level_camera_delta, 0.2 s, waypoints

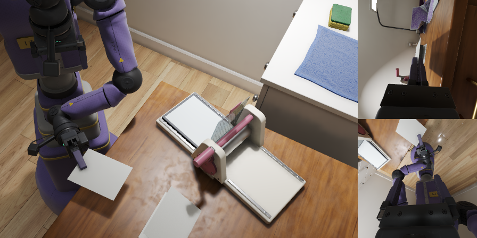R -191 548 505, 0 100 0, -96 0 -29, 68. L -194 874 457, 50 0 -87, 0 100 0, 0. Camera 932, 5 82 58, 100 -6 0

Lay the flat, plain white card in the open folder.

R500500500500500500500 L503495502499499500500
